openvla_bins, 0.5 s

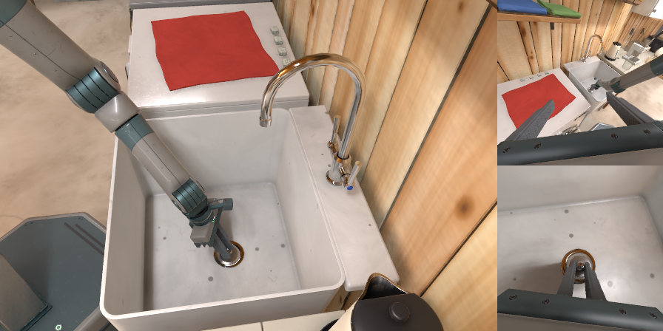R -63 248 1176, 35 67 65, -18 73 -66, 19. L -455 -655 1019, 62 77 14, -37 44 -82, 128. Camera 1071, 2 -66 -75

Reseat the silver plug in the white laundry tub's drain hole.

130 127 129 128 128 128 2 128 128 128 128 128 128 255
